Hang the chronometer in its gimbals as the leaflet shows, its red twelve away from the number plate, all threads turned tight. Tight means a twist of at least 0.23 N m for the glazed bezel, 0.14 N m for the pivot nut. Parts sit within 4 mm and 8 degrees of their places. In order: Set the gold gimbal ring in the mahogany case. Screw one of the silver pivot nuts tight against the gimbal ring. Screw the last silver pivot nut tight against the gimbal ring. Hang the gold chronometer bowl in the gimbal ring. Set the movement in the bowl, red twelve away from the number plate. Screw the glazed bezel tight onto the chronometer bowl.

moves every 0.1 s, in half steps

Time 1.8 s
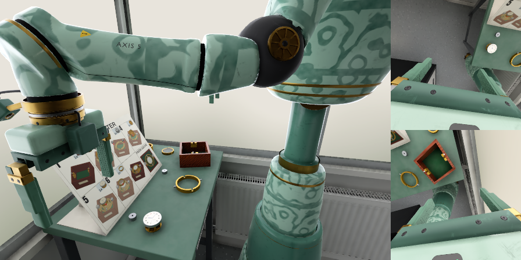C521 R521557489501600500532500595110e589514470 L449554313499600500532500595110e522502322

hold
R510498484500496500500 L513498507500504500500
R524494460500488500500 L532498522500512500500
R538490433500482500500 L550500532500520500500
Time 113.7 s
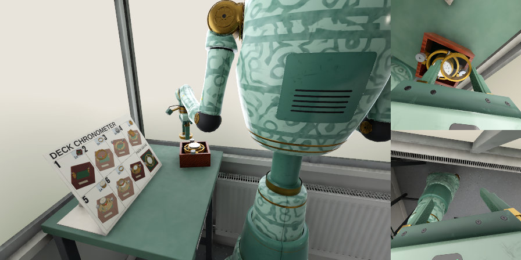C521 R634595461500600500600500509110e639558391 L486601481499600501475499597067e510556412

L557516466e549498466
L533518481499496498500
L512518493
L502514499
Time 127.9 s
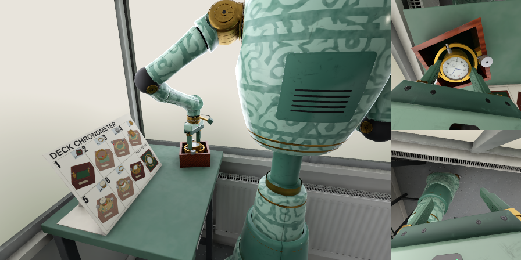C521 R634595461500600500600500509110e639558391 L495612476500600501447501415067e456523424

hold
L500498502500548500500
L500498502500590500500e489482520
L500498502500570500500
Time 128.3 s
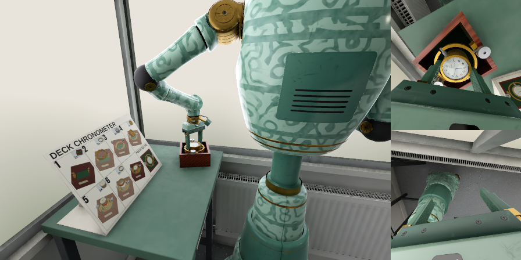C521 R634595461500600500600500509110e639558391 L495612476500600500419500441067e455521426

L500498502502526500500
hold
hold
L501498502500538500500
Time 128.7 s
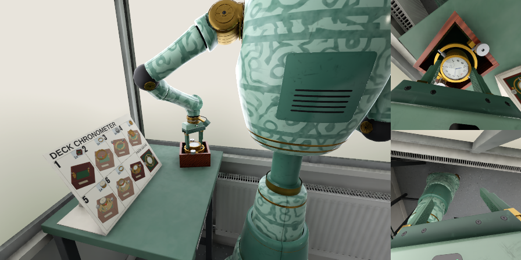C521 R634595461500600500600500509110e639558391 L495612476500600501415501447067e455520427

L501498502500566502500
L501498502500552500500
hold
hold
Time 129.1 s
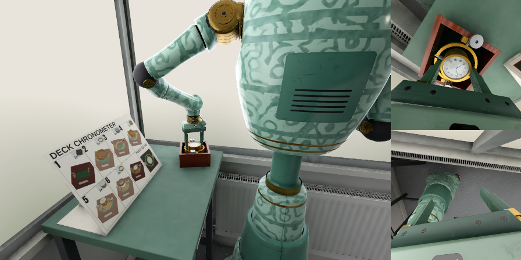C521 R634595461500600500600500509110e639558391 L494612476500600501404500472067e454519429

L502498499502506500500
hold
hold
L502498499498506500511
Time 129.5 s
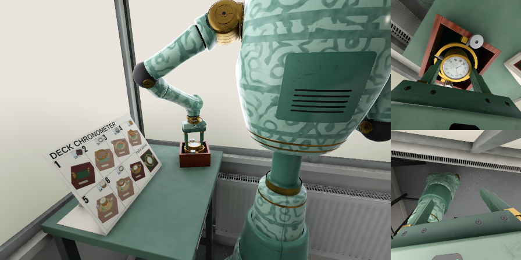C521 R634595461500600500600500509110e639558391 L494611476500600501404500473067e454519429

hold
L500500500
hold
hold
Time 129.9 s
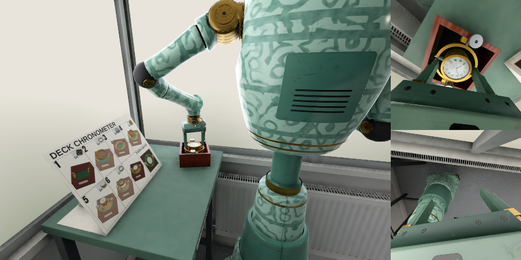C521 R634595461500600500600500509110e640558391 L495612476500600501403500475078e454519430

hold
L500476500500502500500
L502450500500504500532
L502422500500510500500
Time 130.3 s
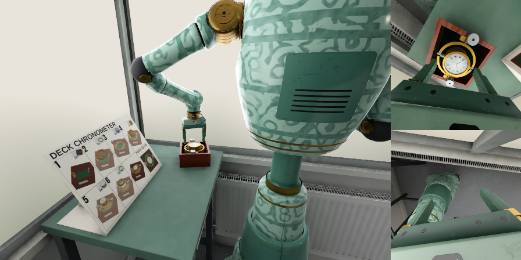C521 R634595461500600500600500509110e640558391 L495604476500600501403500477101e452514431

L500402500500514500500e465404533
L500396500498516500500
L500402500498514500500
L502426500498510500500
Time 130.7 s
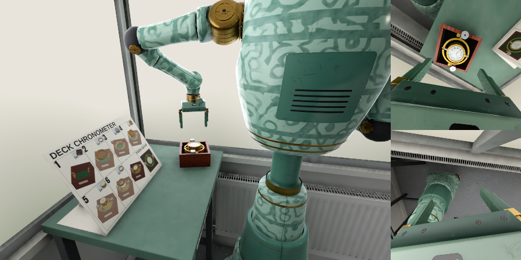C521 R634595461500600500600500509110e640558391 L494584476500600501401500488110e446490441

L502452499498508500500
L500476498
L498490500498502500500
L498498500
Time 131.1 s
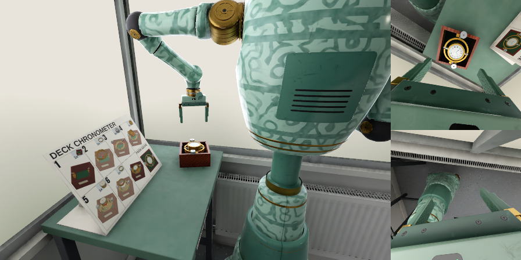C521 R634595461500600500600500509110e640558391 L495579476500600500400500491110e447477448

hold
hold
hold
hold
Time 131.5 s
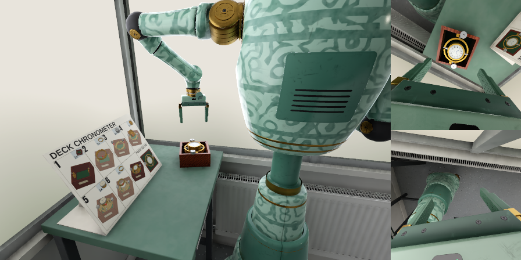C521 R634595461500600500600500509110e640558391 L495579476500600500400500491110e447477448

hold
hold
hold
hold
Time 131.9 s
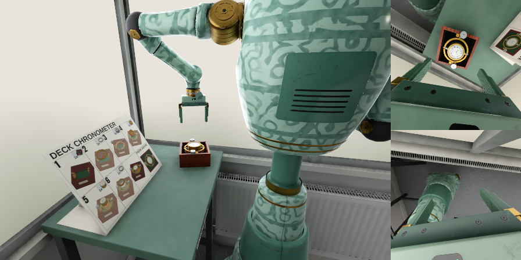C521 R634595461500600500600500509110e640558391 L495579476500600500400500491110e447477448

done
